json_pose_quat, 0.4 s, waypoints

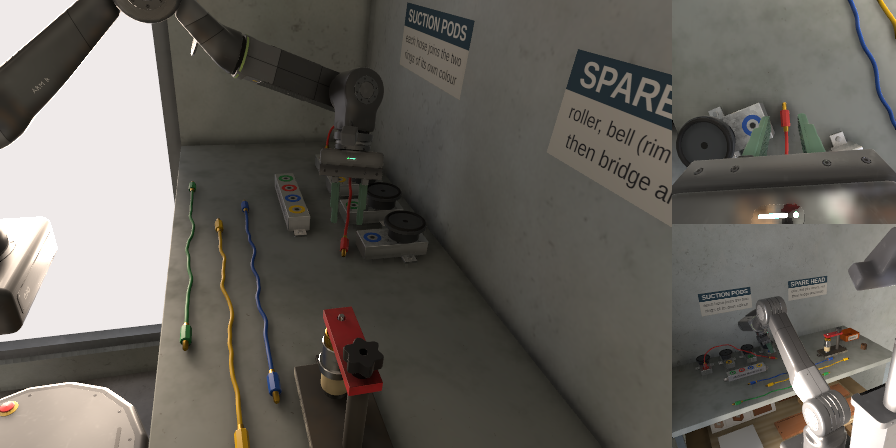R 724 -86 71, -11 -34 -93, -95 30 0, 35. Base. Camera 497 -794 483, 24 83 -50, 97 -25 6
{"arm": {"position": [0.724, -0.086, 0.071], "rotation": [0.147, 0.582, -0.792, 0.108], "gripper": 0.035}, "base": [0.000, 0.000, 0.000]}

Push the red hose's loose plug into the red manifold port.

{"arm": {"position": [0.724, -0.085, 0.055], "gripper": 0.029}, "base": [-0.001, 0.000, 0.000]}
